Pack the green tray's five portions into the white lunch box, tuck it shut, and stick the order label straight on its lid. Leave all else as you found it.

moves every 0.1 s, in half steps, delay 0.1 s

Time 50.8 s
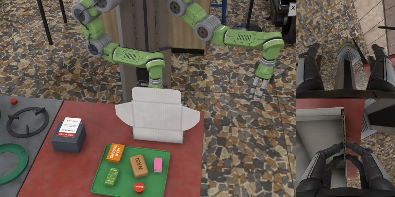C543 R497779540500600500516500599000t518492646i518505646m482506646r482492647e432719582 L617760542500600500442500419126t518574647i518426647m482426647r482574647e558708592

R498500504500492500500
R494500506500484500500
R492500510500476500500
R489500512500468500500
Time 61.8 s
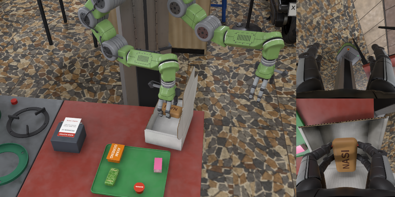C543 R511767523499600499535501594053t518465646i518533646m482534646r482465646e451716571 L617760542500600500442500419126t518574647i518426647m482426647r482574647e558708592

R508500523502492499500
hold
hold
hold
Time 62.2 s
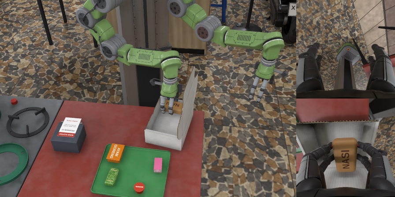C543 R512768526499600500532501595053t518465646i518533646m482534646r482465646e450715571 L617760542500600500442500419126t518574647i518426647m482426647r482574647e558708592

R494512502502500499500
R492530503
R494552502
R496566500
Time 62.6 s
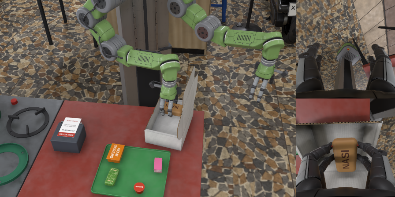C543 R511772526500600501532500595053t518465646i518533646m482534646r482465646e450717571 L617760542500600500442500419126t518574647i518426647m482426647r482574647e558708592

R497572502
R497568502499500498500
R498550501
R497532502
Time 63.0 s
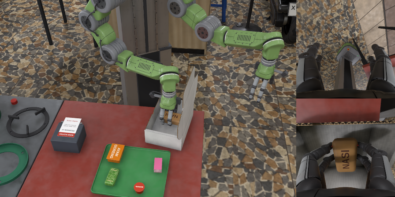C543 R511787526500600501532499595053t518465646i518533646m482534646r482465646e449721572 L617760542500600500442500419126t518574647i518426647m482426647r482574647e558708592

R499520503
R499514503
hold
R498500501
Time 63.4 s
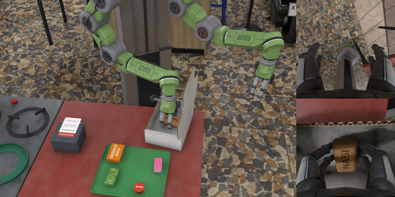C543 R511792526500600501532499595053t518465646i518533646m482534646r482465646e449723572 L617760542500600500442500419126t518574647i518426647m482426647r482574647e558708592

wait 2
Rt500509499i500487498m500487498r500513498
Rt500503500i500495500m500495500r500504500
R498496501t500499500i500501500m500501500r500499500
R498492501t500499500i500501500m500501500r500499500
R498476501t500498500i500502500m500502500r500498500
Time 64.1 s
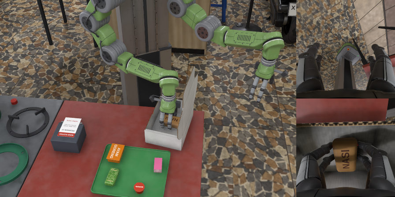C543 R511791526500600500532500595056t518463647i518535647m482536647r482464647e449723572 L617760542500600500442500419126t518574647i518426647m482426647r482574647e558708592

R498456501t500498500i500502500m500502500r500498500
R498430501t500494500i500507500m500506500r500494500
R496410498500502500500t500489500i500512500m500511500r500489500
R485410481500512500500t500490500i500513500m500512500r500488500
